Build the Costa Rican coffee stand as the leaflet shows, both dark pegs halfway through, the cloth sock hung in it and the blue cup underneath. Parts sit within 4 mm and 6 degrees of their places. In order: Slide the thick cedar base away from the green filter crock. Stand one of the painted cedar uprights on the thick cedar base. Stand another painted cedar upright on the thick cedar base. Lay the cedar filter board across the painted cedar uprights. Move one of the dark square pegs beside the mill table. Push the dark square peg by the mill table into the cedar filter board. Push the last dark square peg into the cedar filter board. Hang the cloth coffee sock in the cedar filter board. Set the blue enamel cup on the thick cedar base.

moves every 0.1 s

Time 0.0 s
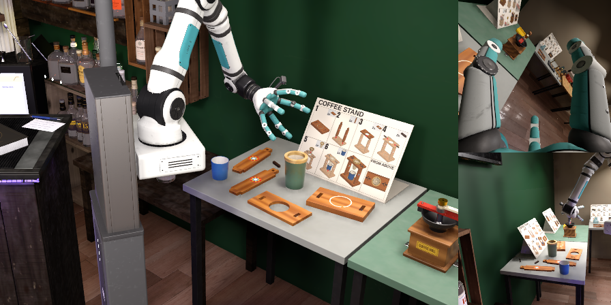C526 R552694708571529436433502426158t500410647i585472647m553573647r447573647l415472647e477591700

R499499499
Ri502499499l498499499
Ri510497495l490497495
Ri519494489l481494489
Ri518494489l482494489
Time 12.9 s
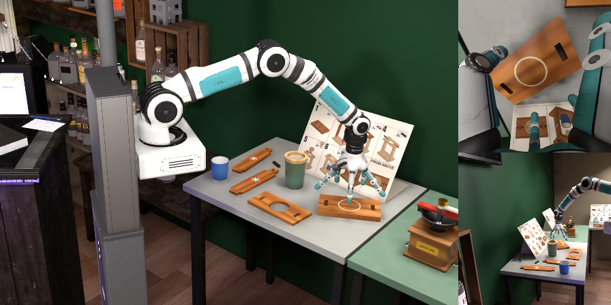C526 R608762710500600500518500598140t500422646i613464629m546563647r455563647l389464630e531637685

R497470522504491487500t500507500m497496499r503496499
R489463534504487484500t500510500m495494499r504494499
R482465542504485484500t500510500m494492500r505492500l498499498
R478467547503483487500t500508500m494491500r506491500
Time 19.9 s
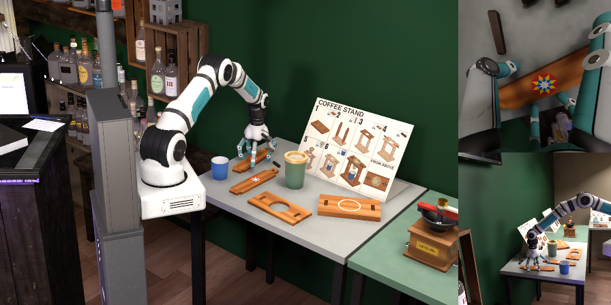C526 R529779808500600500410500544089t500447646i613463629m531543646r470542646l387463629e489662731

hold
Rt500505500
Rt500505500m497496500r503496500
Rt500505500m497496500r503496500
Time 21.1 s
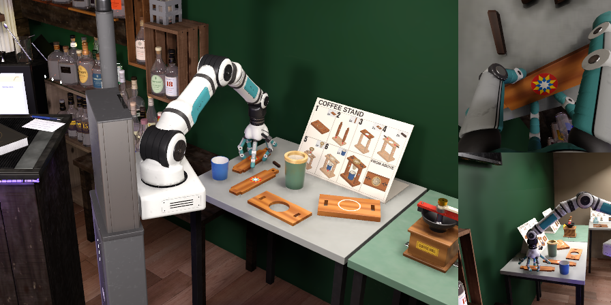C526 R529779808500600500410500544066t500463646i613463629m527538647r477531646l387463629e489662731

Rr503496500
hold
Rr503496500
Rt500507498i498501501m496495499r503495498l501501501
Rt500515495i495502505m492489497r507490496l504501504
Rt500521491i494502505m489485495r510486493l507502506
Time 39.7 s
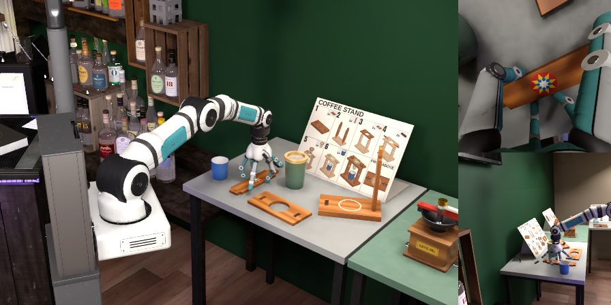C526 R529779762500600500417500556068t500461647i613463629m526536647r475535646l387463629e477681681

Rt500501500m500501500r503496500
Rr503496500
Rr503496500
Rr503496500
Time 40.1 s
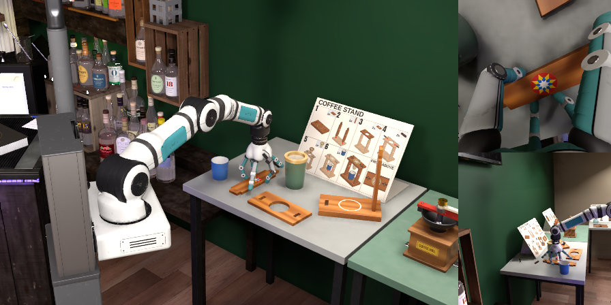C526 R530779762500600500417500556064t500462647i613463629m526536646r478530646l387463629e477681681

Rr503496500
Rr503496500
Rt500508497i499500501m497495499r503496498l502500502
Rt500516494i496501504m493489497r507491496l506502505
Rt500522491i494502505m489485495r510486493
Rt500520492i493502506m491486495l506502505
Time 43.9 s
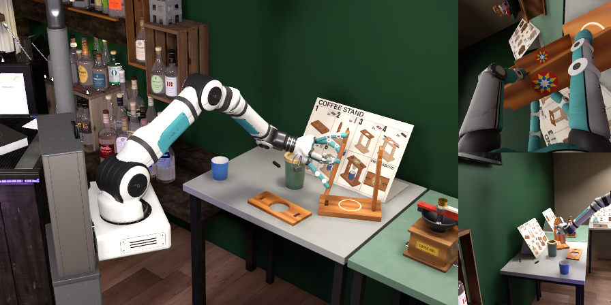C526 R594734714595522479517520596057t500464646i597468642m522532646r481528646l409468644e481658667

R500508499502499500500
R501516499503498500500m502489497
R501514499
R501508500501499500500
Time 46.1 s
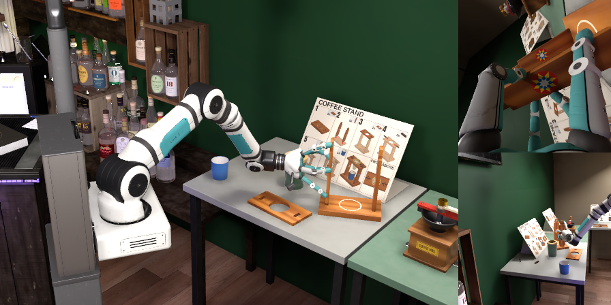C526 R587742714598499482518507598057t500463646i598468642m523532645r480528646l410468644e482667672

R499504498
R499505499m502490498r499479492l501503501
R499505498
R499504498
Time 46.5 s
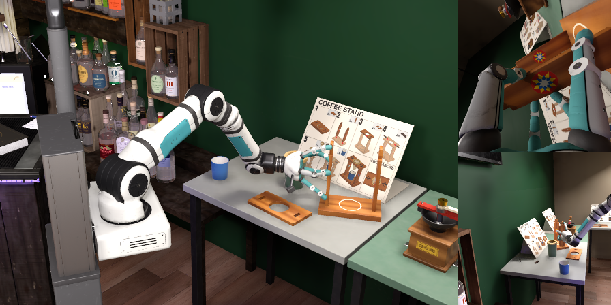C526 R587744713598499482518507598057t500464646i598468642m523532645r480528646l410468644e482668672

hold
hold
R500499499500500500500
hold
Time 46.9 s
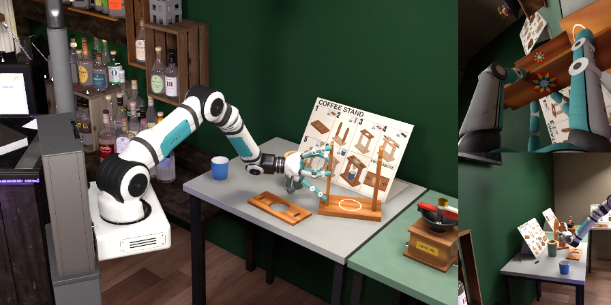C526 R587745713598499482518507598057t500463646i598468642m523532645r480528646l410468644e482669672

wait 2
Rm501491498r501480493
Rt500510497i501500499m501496500r500490498l501501500
Rt500499500i501500500m501500500r500499500l500499500
Rr499500500l499500500
Rt500499500i501500499m501500500r499500500l500501500
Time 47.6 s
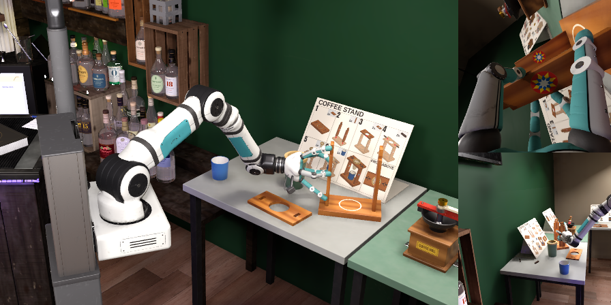C526 R587745713598499482518507598061t500461647i597468642m523533646r480530646l409467644e482669672

Rm501500500r499500500l500501500
Rt500499500m502501500r498501500l499501499
Rt500494500i501500500m504504500r495505500l496500498
Rt500489499i509497494m508509500r491510499l489499494
Rt500488500i511496492m509511501r491511500l486498492
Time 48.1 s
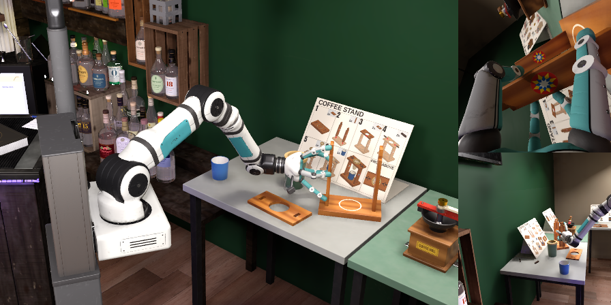C526 R587745713598499482518507598068t500458647i598468641m526536646r477533647l408468643e483669672

Ri508497494m506507501l484497490
Ri506498495m502503500l488497491
Rt500499500i504499496m499499500r499501500l492498494
R494498500i504499496l496499496
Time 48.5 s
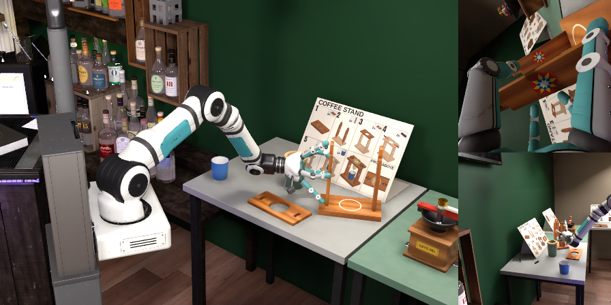C526 R587745713598499482518507598089t500448647i609464633m532544647r469542647l390464632e482669672

R486497501i504499496
R479492502i504499496m499499500
R476485503i504499496
R481486503
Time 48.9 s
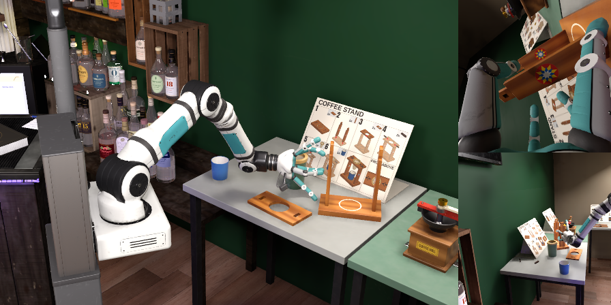C526 R580742715598499482518507598088t500448647i608465634m531543647r469542647l388464629e478664673

R491493500
hold
hold
R500499499i504499497
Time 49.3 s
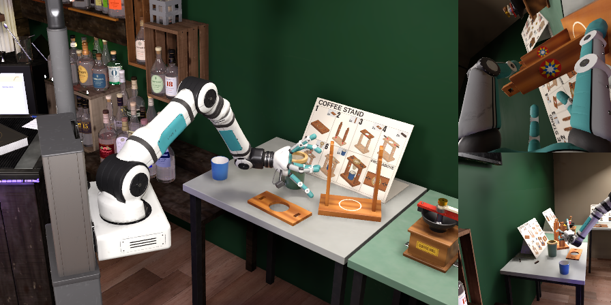C526 R577740715598499482518507598088t500448647i608465634m531542647r469542647l388464629e477662673

hold
hold
Ri503499497
hold
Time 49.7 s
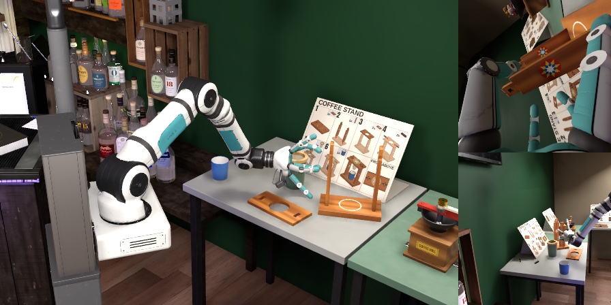C526 R578740715598499482518507598088t500448647i612464630m531542647r469542647l388464629e477662673

hold
R496494498504502508500t500497500m502503500r498503500
R492490498509504517500t500493500m504505500r496506500
R492490498511504522500t500490500m506508500r494508500
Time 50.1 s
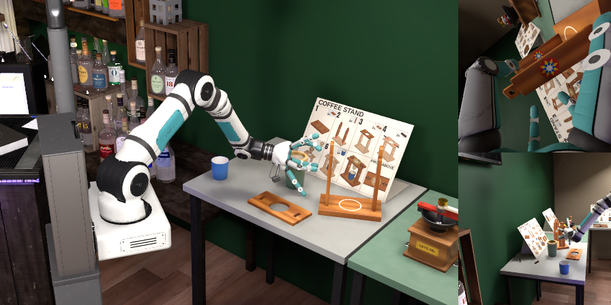C526 R575738715596517479521503598096t500444647i613464629m533545647r467545647l388464629e475656671

R494496497512504526500t500489500m507509500r493509500
R493497497512502528500t500489500m507510500r493510500
R489496498512499528500t500489500m507510500r493510500
R484495497513497526500
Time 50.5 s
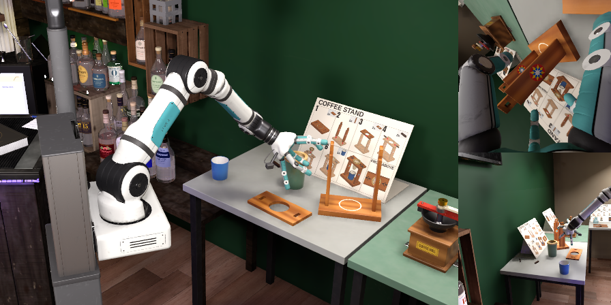C526 R572739714583552483523496597121t500431647i613464629m540555647r460555647l388464629e471642662

R480497495514497525500
R476500494515498523500
R475504492516499521500
R473508490516502520500
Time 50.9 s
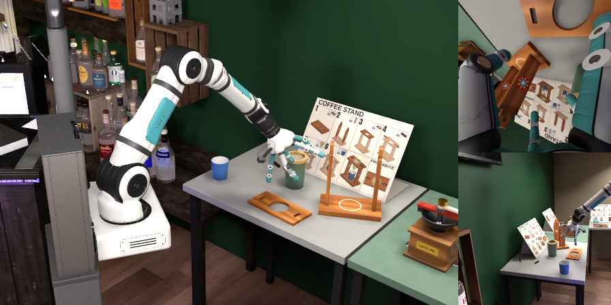C526 R562740713561579500523482596130t500428647i613464629m543559647r457559647l388464629e468632650

R473513489517505518500
R473518488517508517500
R473523487517511516500
R474529486517515516500
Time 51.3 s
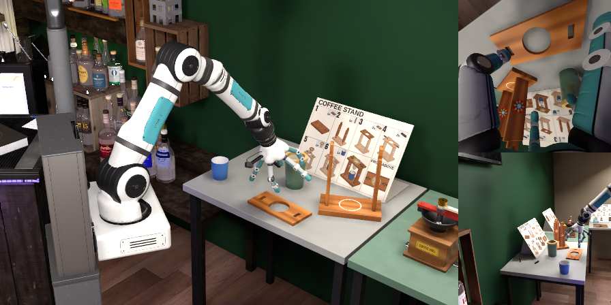C526 R548749708539590518543465583130t500427647i613464629m543559647r457559647l388464629e467627644

R477534486515518515500
R485535489511515511500
R492532493507511507500
R496519497503506504500
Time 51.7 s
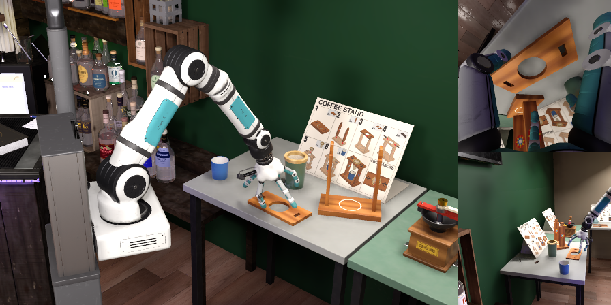C526 R543764705530592524564462566130t500427647i613464629m543559647r457559647l388464629e471630644

hold
hold
hold
R504506502495500507500
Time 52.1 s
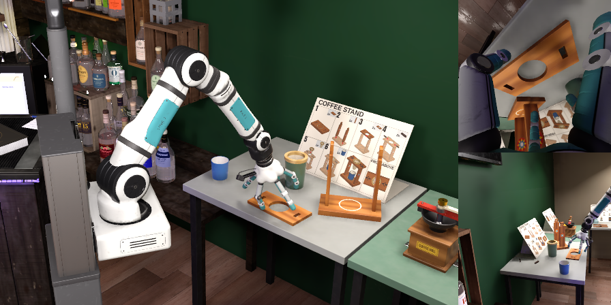C526 R543764705528593523565464567130t500427647i613464629m543559647r457559647l388464629e472631645

R508512505490500513500
R510516507489500515500
R509515507489501514500
R507516505490501513500
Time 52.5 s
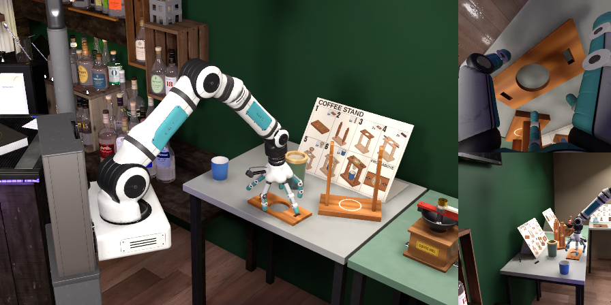C526 R546772708507600506571490570130t500427647i613464629m543559647r457559647l388464629e481642652

R506517504492500510500
R503518502495500506500
R501515500
R499508499
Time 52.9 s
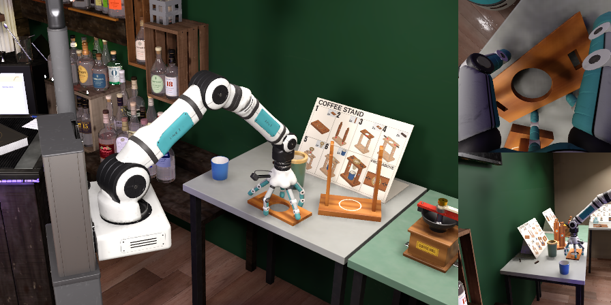C526 R547778709499600500571501570130t500427647i613464629m543559647r457559647l388464629e487652657

hold
hold
R500500499t500503500m499499500r501499500
Rt500506500m498496500r503496500
hold
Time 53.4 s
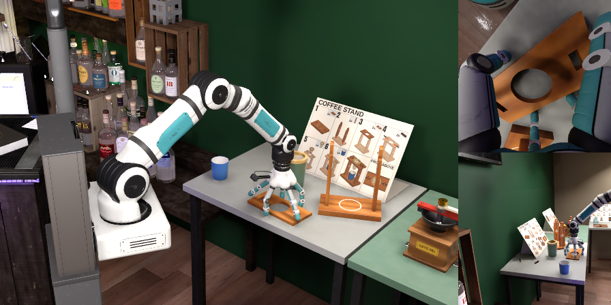C526 R547779709500600500571500570127t500430647i613464629m543559647r457559647l388464629e487653657

Rt500503500m497496500r503496500
Rm497496500r503495500
Rm497496500r503495500
Rt500501500m497496500r504495500
Rt500502500m497496500r504495500
Rt500503500m496496501r504495501
Rt500503500m496496501r501499501
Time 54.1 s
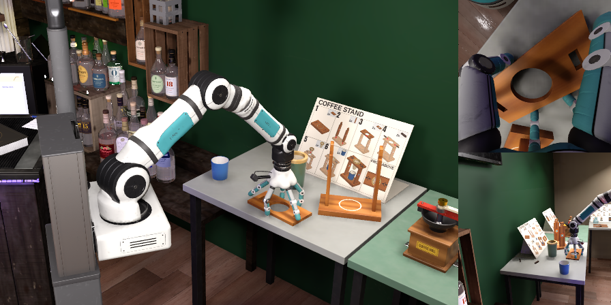C526 R547779709500600500571500570115t500434647i613464629m539553646r462553646l388464629e487653657

Rt500498500m497496500
hold
Rt500503500m499498500r502497500
Rt500513500i496501504m495493500r506491500l502501502
Rt500521498i494502505m491487499r511485499l505501504
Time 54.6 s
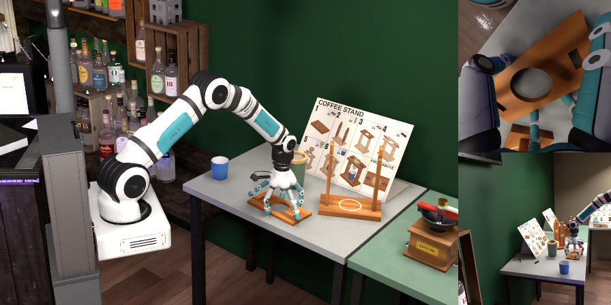C526 R547779709500600500571500570112t500435647i612464630m537551646r462552647l388464629e487652657

Rt500522498i494502505m489484499r512483499l506502505
Rt500523497i494502505m488482498r512482498l506502505
Ri494502505l506502505
Rt500523497i494502505m491482498l506502505
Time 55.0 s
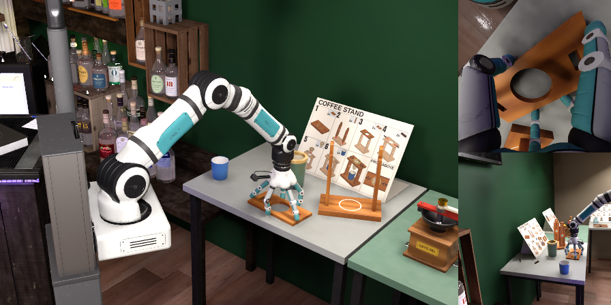C526 R548779709500600500571499570108t500436647i605466636m534550647r465550647l395466635e487652657

Ri494502504r509483498l506502504
Ri494502504m492481498l506502504
R499499498
R499491498i494502504r508482498l506502504
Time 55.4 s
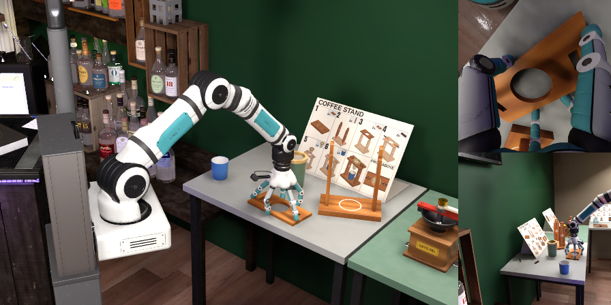C526 R547779709500600500571500570108t500436647i603467638m534550647r466551646l397467637e487652657

R499481498
R500464497502498498500
R500452494504496495500i493502504m493480497l506502504
R499444488507494490500
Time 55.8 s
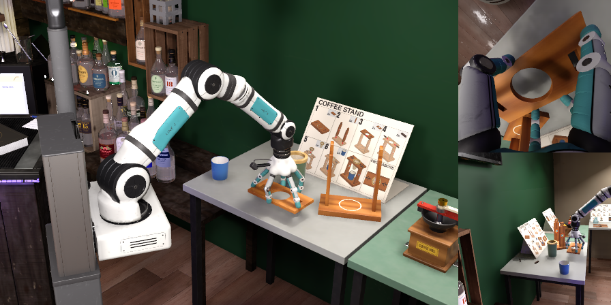C526 R548766708503600503569495572107t500436647i602467638m534550647r466550647l398467638e482643652

R498443483509491486500
R497443480508490486500
R495444480506491489500m494480498r506482498l506502504
R494444480503493492500
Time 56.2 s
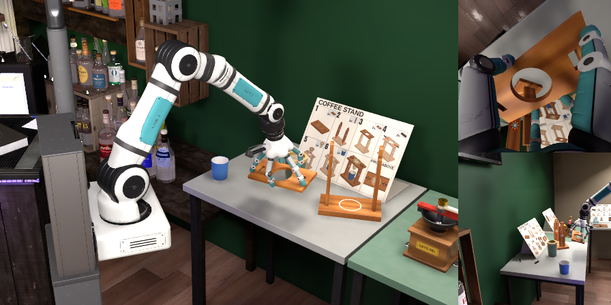C526 R547738700522596518554472579107t500436647i601467638m534550647r466550647l398467638e467625637

R493444480501494493500
R491444479500494495500
R490445478499494496500
R489445477499495497500t500524497i494502504m495479497r505481498
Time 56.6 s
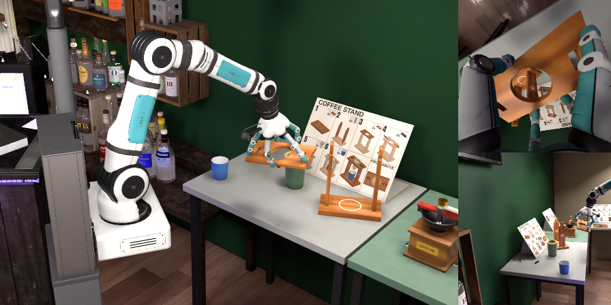C526 R543714691528594520544468584107t500436647i601467638m534550647r466550647l398467638e452615624

R489448477498496498500
R490456480498497499500
R492468485498498500500
R495483492
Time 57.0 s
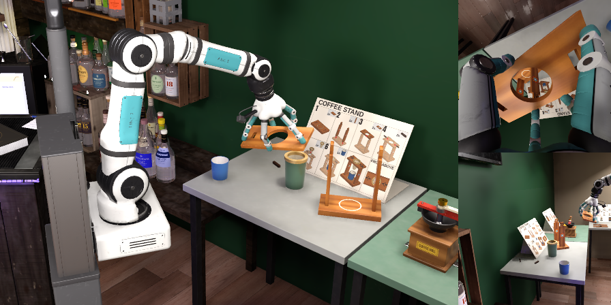C526 R539698684529594519540469586107t500436647i601467638m535549647r466550647l398467638e441612616

R499494497
hold
R500499498m495479497r504481498
hold
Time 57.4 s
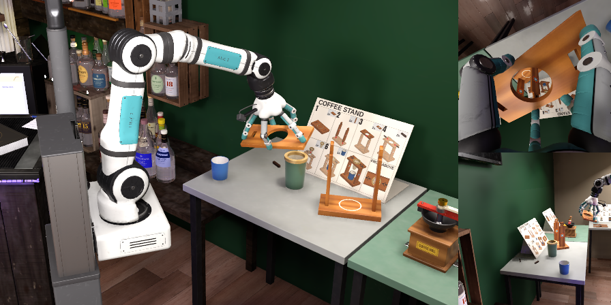C526 R539697683529594519541470586107t500436647i601467638m535549647r466550647l398467638e440612616

R499498498500499500500
B502500500
Rm496479497r503481498 B506501500
B513502500
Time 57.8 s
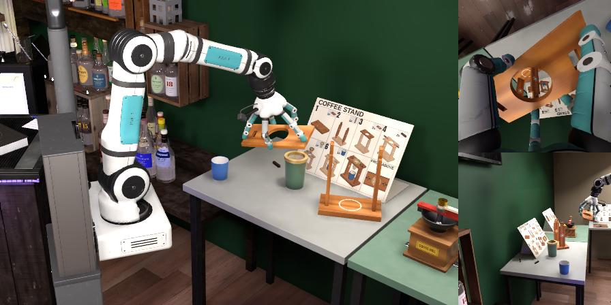C526 R540697684529594519540470587107t500436647i601467638m535549647r466550647l398467638e441612616

B520503500
B527504500
B533504500
Rr502481498l506502504 B539505500
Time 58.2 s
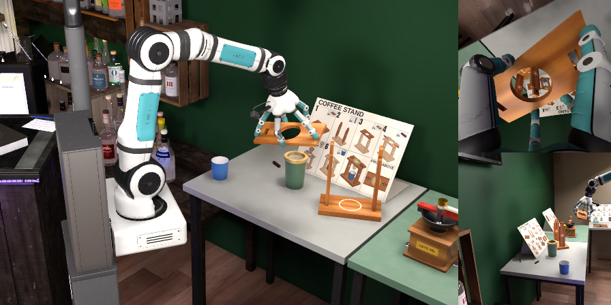C526 R552697690529594519540470587107t500436647i601467638m535549647r466550647l398467638e451612621

B543506500
B547507500
B550507500
Rm497479497r502482498 B553507500
